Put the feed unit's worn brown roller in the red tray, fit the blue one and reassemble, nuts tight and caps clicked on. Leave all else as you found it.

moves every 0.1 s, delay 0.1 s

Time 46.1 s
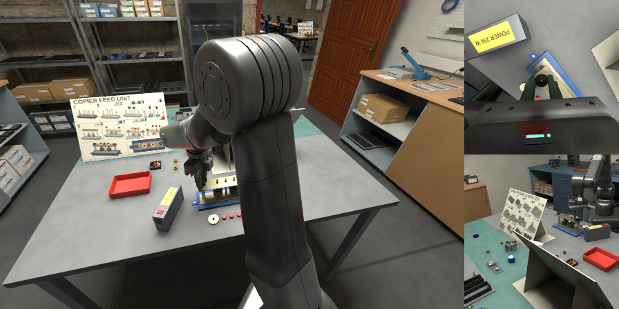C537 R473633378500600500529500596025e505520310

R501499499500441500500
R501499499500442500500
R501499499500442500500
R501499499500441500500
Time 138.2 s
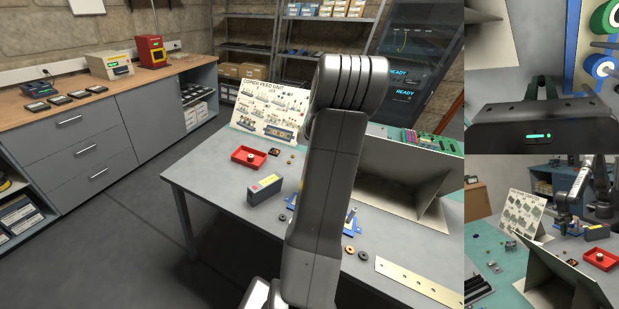C537 R581650391500600500447500415015e547528332

R498450491
R496453483
R492464471
R489478461
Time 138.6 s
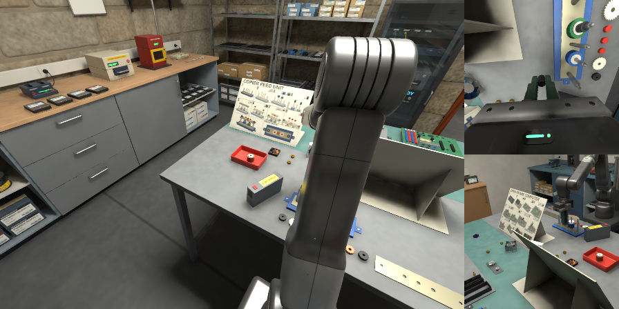C537 R580629387501600500447500415015e543521318

R489492459
R491501463
R494507474
R496509485
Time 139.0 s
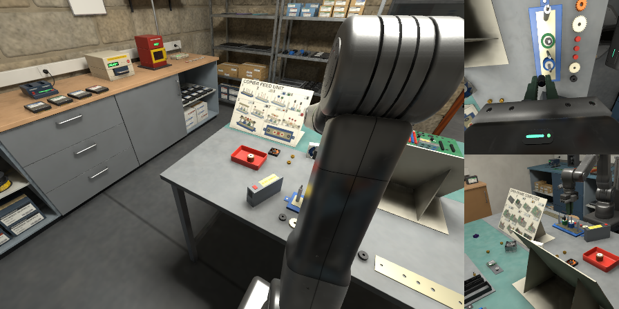C537 R576624371500600500447500415015e539515303

R498506494
hold
R500500499
hold
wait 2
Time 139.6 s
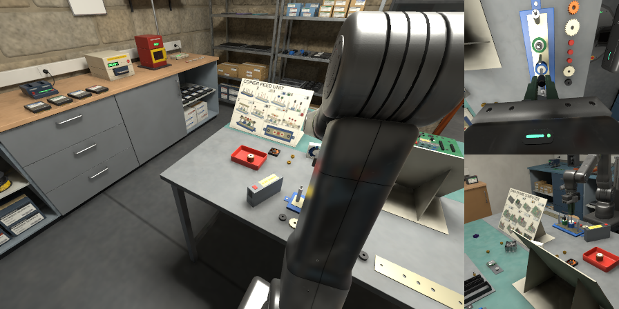C537 R575627367500600500447500415015e538514301

R499500500
R499502500
R500504500
R500504499501501501500
R500505499
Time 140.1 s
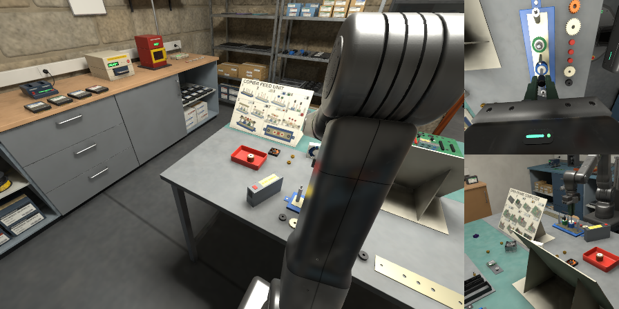C537 R575628367500600500447500415015e538515302

R500506499500500500500
R500506499
R500505500
R500504499
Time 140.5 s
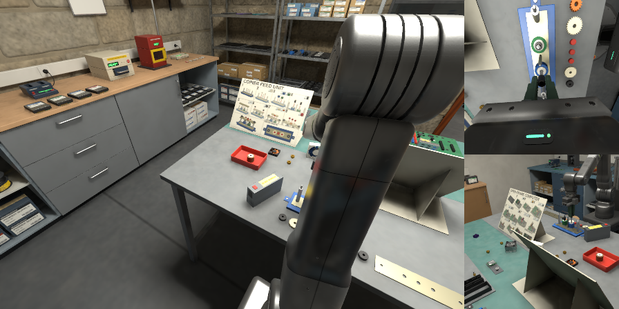C537 R575630367500600500446500416015e539515303

hold
hold
hold
R500507499
R500515499
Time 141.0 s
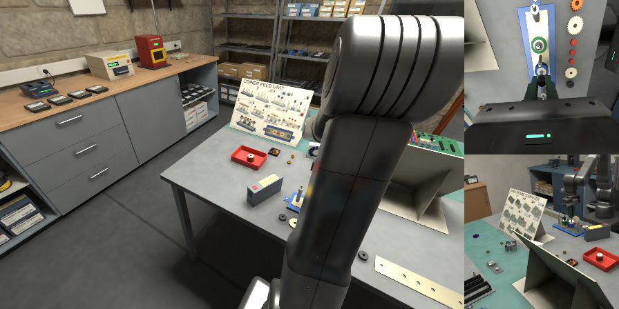C537 R575632367500600500446500416015e539515304

R500518499
R500516499
R500511499
R500505499500500500513
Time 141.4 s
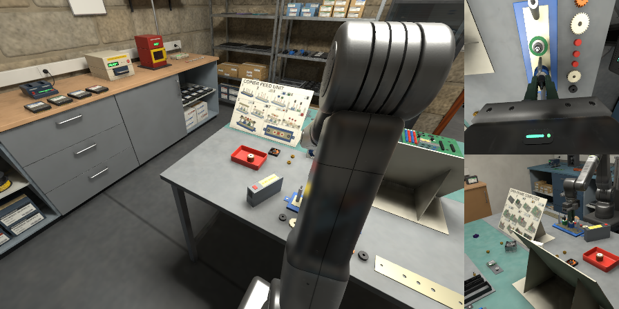C537 R575639367500600500446500416015e540517309

hold
hold
R500500499
hold
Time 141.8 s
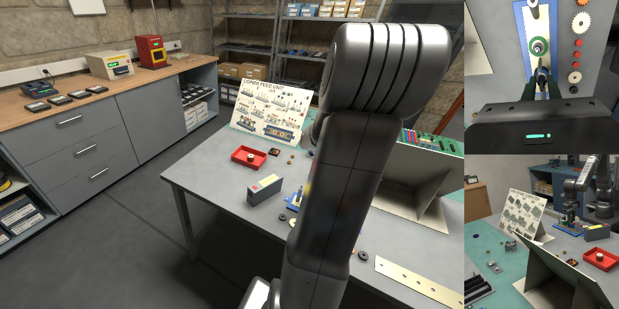C537 R575640367500600500446500416028e541517310

hold
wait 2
R499489499
R499479499
R500473500
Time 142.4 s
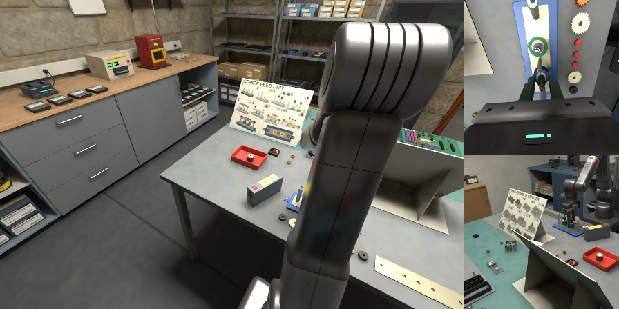C537 R575638367500600500446500416028e540517308

R502473498500500500538
R508477490
R516483481
R525491471
